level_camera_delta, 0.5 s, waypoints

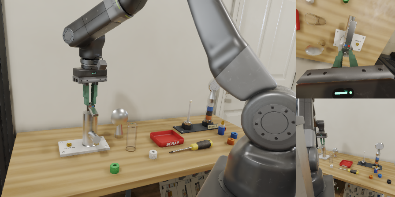R -193 231 745, 0 100 0, -72 0 -70, 18. Base. Camera 415, 2 26 96, 100 -8 0

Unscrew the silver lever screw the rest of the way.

R500498501500597500500 B500500500
